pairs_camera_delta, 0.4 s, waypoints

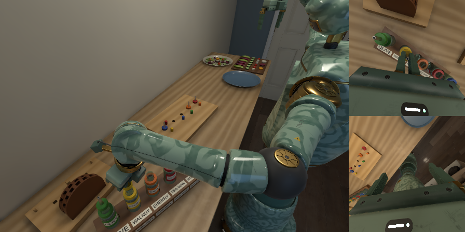R 500 -477 914, 2 79 61, 93 -23 27, 110. L -143 194 514, -25 67 70, 49 -54 69, 9. Base. Camera 653, -2 -79 -61

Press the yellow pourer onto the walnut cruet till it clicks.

R: position x=+0 y=+0 z=+0 | L: position x=+0 y=+12 z=+9 grip=-9 | base forward=+0 left=+0 turn_left=+0.0
